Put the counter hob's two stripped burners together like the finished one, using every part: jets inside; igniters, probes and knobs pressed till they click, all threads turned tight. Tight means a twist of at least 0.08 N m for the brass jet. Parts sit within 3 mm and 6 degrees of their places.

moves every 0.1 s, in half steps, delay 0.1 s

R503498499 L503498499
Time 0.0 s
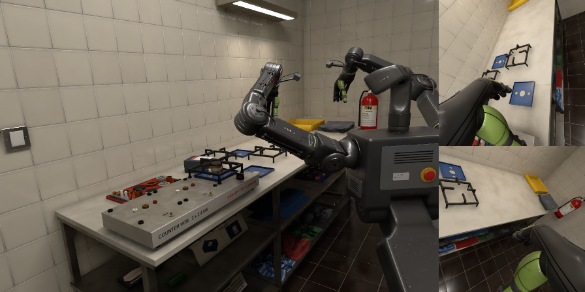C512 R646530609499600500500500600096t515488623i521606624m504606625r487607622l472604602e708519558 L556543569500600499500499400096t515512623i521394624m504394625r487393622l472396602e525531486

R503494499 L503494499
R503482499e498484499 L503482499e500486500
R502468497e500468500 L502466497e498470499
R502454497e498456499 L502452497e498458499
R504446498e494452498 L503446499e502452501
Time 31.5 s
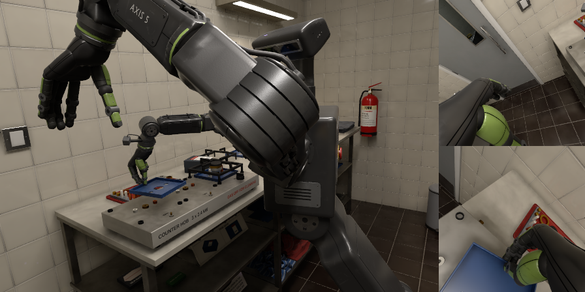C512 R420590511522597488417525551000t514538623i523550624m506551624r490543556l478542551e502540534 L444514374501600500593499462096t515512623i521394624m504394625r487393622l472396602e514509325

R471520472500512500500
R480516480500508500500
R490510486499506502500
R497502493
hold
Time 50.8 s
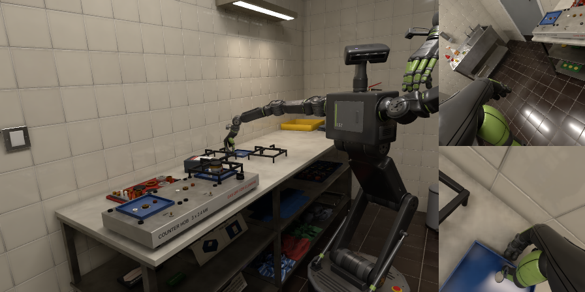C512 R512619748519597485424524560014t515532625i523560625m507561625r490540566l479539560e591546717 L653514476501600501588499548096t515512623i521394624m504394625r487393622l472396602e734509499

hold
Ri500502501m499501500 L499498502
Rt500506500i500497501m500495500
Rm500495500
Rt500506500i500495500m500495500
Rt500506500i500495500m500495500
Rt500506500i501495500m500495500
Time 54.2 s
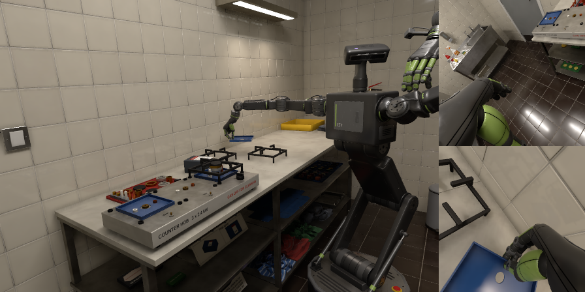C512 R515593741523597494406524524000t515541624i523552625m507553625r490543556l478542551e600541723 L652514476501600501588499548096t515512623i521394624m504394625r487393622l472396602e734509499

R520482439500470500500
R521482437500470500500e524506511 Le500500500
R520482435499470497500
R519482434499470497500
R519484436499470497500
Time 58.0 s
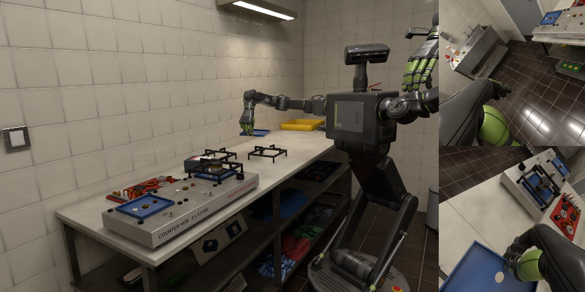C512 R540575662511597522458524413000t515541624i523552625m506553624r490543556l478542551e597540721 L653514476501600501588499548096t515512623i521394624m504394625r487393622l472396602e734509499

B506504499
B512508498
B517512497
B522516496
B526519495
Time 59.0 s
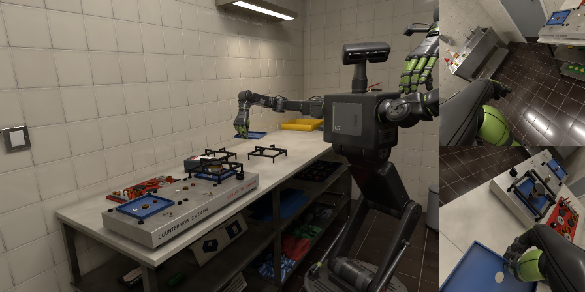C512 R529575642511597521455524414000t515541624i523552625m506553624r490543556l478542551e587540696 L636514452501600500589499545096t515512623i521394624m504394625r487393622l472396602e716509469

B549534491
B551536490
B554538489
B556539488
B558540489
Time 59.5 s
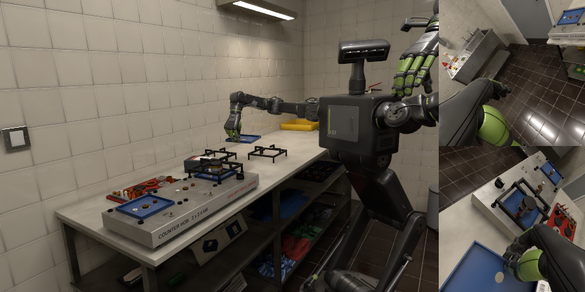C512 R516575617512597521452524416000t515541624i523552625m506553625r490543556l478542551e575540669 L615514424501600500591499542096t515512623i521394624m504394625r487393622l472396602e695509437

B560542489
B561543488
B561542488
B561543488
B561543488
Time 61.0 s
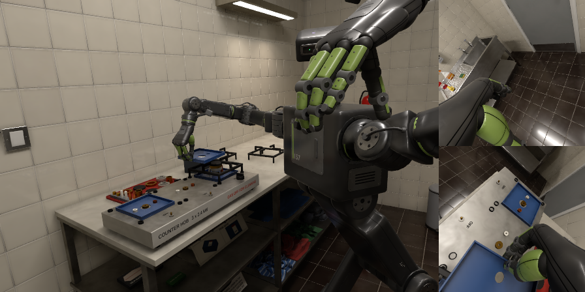C512 R462575539515597520442525422000t515541624i523552625m506553625r490543556l478542551e528540584 L536514334501600501595499530096t515512623i521394624m504394625r487393622l472396602e619509339

B537526493
B532523493
B528520494
B524517495
B519514497
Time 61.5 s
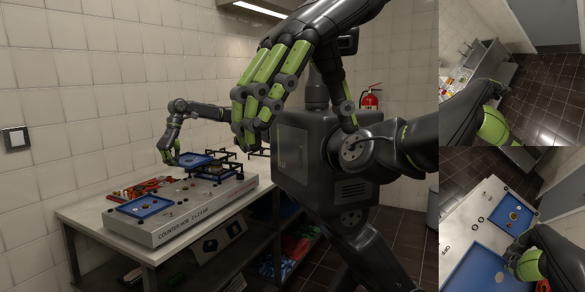C512 R451575525515597519440525424000t515541624i523552625m506553625r490543556l478542551e519540569 L519514318501600501596499528096t515512623i521394624m504394625r487393622l472396602e603509322

B514510497
B510507498
Rt507546470i494476487m499482490 B505503499
hold
hold
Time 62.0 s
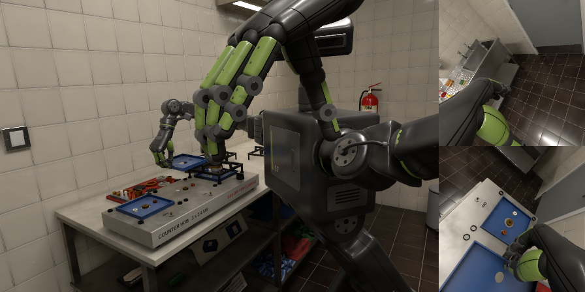C512 R447575520516597519440525424000t515541624i523552625m506553625r490543556l478542551e516540565 L514514313501600501596499527096t515512623i521394624m504394625r487393622l472396602e599509317

hold
hold
hold
hold
hold
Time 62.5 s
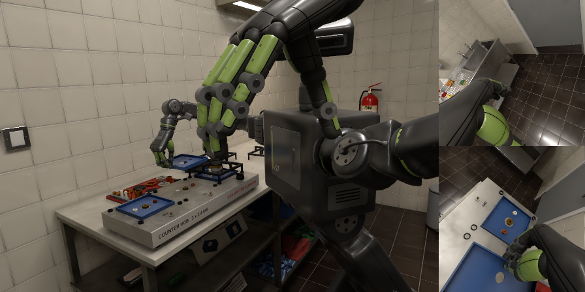C512 R447575520515597519439524424000t515541624i523552625m506553625r490543556l478542551e516540565 L514514314501600500596499527096t515512623i521394624m504394625r487393622l472396602e599509318

hold
hold
R503506495
R505518489500498500500
R505530489500496500500
R504540491500496500500
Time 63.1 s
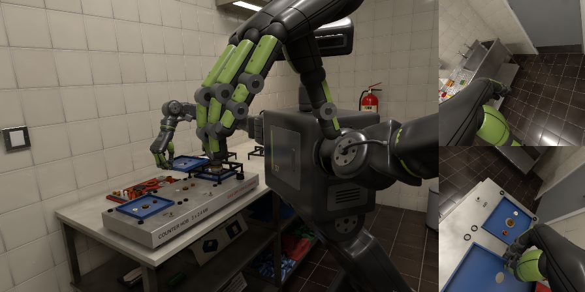C512 R448578519515597519440524424000t515541624i523552625m506553625r490543556l478542551e516541565 L514514314501600500596499527096t515512623i521394624m504394625r487393622l472396602e599509318

R502548494
R502552497
R501548498
R500538500
R500526500
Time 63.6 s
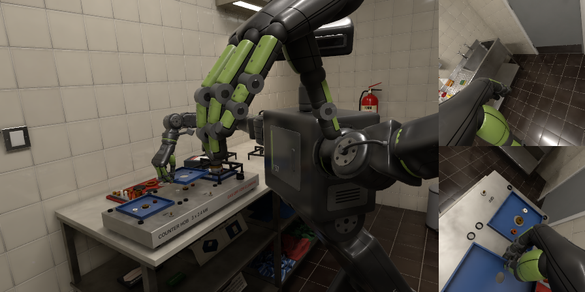C512 R448591518515597519441524423000t515541624i523552625m506553625r490543556l478542551e518541565 L514514314501600500596499527096t515512623i521394624m504394625r487393622l472396602e599509318

R502518501
hold
hold
hold
hold
hold
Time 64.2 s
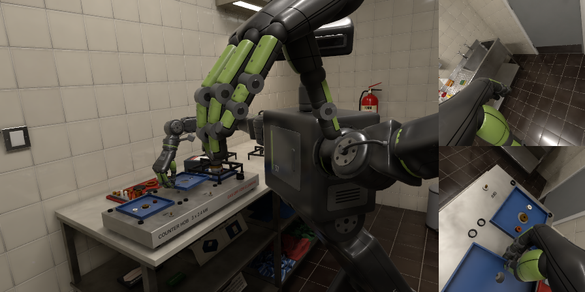C512 R448595518515597519441524423000t515541624i523552625m506553625r490543556l478542551e518541566 L514514314501600500596499527096t515512623i521394624m504394625r487393622l472396602e599509318

R499496497
hold
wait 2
R499506502500506500500
R497516501500510500500
R499518502503510499500
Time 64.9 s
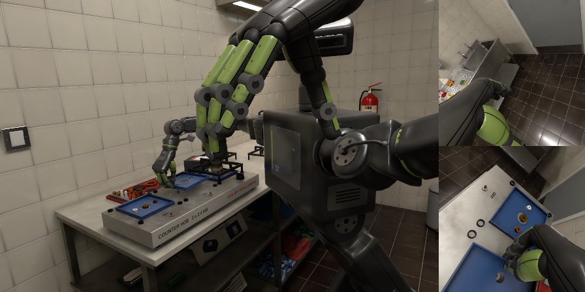C512 R448595518515597518440524424000t515541624i523552625m506553625r490543556l478542551e518541566 L514514314501600500596499527096t515512623i521394624m504394625r487393622l472396602e599509318

R499512502503506499500t509545470i494476486
R500506500
hold
R500498500
hold
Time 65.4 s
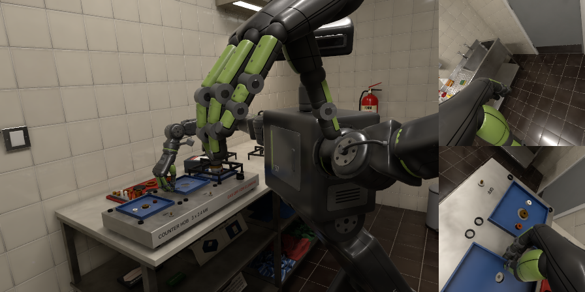C512 R447599518516597518436524427000t515541624i523552625m506553625r490543556l478542551e518541566 L514514314501600500596499527096t515512623i521394624m504394625r487393622l472396602e599509318

hold
R500496500497502501500
R502498501496502502500
R502500501497500501500
R501502498
R501502498
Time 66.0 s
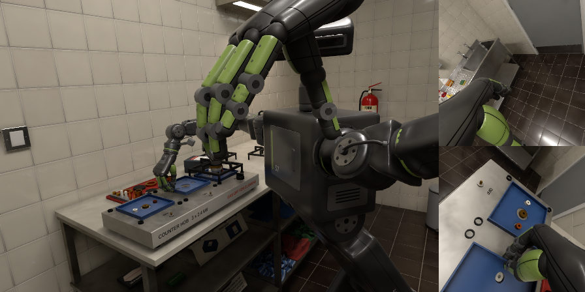C512 R447599518515598516436522427000t515541624i523552625m506553625r490543556l478542551e519541566 L514514314501600500596499527096t515512623i521394624m504394625r487393622l472396602e599509318

R500504500
R500504500
R500504500
R500504500
R500506500
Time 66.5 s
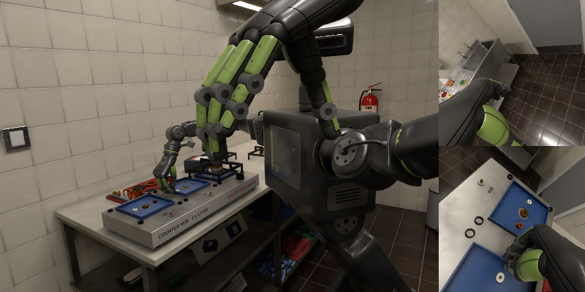C512 R447601519515598516436522427000t515541624i523552625m506553625r490543556l478542551e519541566 L514514314501600500596499527096t515512623i521394624m504394625r487393622l472396602e599509318

R501506498
R501504498
hold
R500500500
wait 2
R500498500
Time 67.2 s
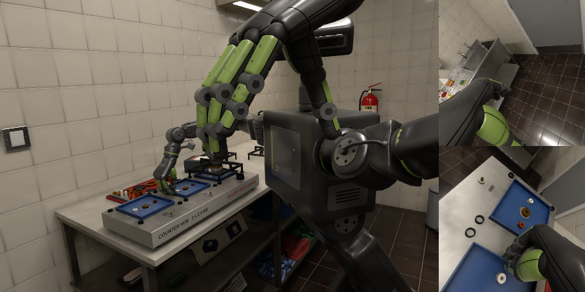C512 R447602518515598516436522427000t515541624i523552625m506553625r490543556l478542551e518541566 L514514314501600500596499527096t515512623i521394624m504394625r487393622l472396602e599509318

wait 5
R502498501500500500500t504528487i497486493m499489495
Rt500503499i500499499m500499499
Rt500498500i500502500m500502500
Rt500497499i497504500m500504500
Rt500492499i499508500m500508500r500499502l500499501
Ri500509500m500508500r500498503l500499504
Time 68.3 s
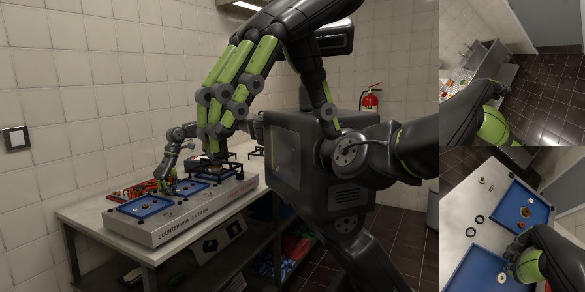C512 R447602519515598516436522427006t515536624i523556625m507558625r490543556l478541551e519541566 L514514314501600500596499527096t515512623i521394624m504394625r487393622l472396602e599509318

Rt500496500i500507501m500505500r500496505l500499503
Ri500505501r500499506l501499505
Rt500503500i500501501m500499500r500499507l501499506
Rt501513497i500496499m499494498r500501503l501499503
Rt502522492i499491497m499490496r500501498l500500499
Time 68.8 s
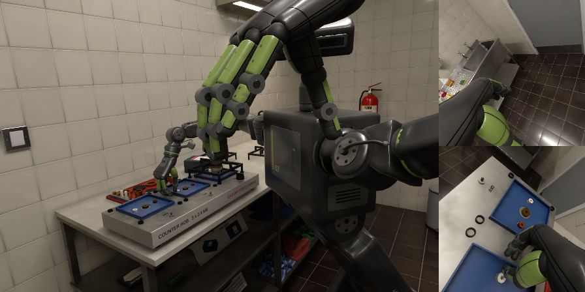C512 R447602518515598516436522427009t515536623i523560625m506560624r490540565l479539559e519541566 L514514314501600500596499527096t515512623i521394624m504394625r487393622l472396602e599509318

Rt500496501i500501501m500500501r500500501l500500501
R498494499t499490503i501504502
R499482497t499489503i501505502m501504502r500500502l500500502
R501470498t500496501m500502501r500500501
R500462500i500501500m500501500
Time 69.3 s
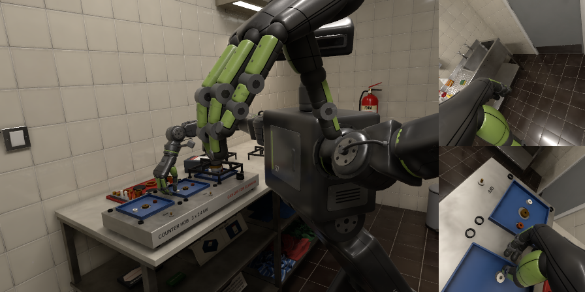C512 R447600518515598516436522427014t515532625i524561626m507561625r490540566l478539559e519541566 L514514314501600500596499527096t515512623i521394624m504394625r487393622l472396602e599509318

R500462500t500501500
R500470500i500499500
R500482500t500501500
R500492500
hold
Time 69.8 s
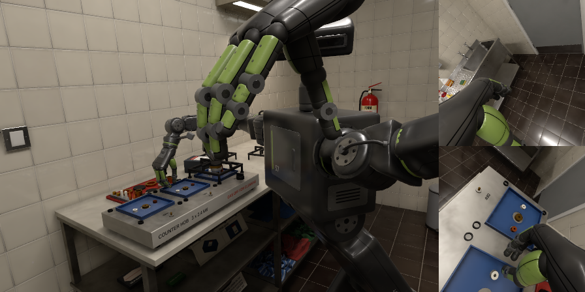C512 R447593518515598516436522427013t515532625i524560626m506561625r490540566l478539559e519541566 L514514314501600500596499527096t515512623i521394624m504394625r487393622l472396602e599509318

hold
hold
hold
R500500500
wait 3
Rt500499500i500502500m500499500
Rt500491501i500512502m499494496
Rt500476502i497528502m499482478
Rt500463500i494537499m500482460
Rt500465497i494532496m501490460
